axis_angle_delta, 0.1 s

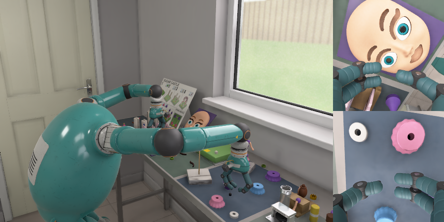R 428 -551 50, -1 -2 -100, -19 98 -2, 16, tips 0 -17 130, 12 16 131, -12 16 131. L 420 82 78, -1 0 -100, -94 -35 1, 20, tips 0 19 130, 12 -18 131, -12 -17 131. Base. Camera -289 -1266 675, 48 83 -30, 86 -50 -1

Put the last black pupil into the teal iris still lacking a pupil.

right position: 0.1 1.4 0.3; rotation: 0.03 0.01 1.00 15.5; gripper: 1.6; thumb: 0.0 0.0 0.0; index: 0.0 0.0 0.0; middle: 0.0 0.0 0.0
left position: 0.0 0.0 0.0; gripper: 1.9; thumb: 0.0 0.0 0.0; index: 0.0 0.1 0.0; middle: 0.0 0.1 0.0
base: 0.0 0.0 0.0
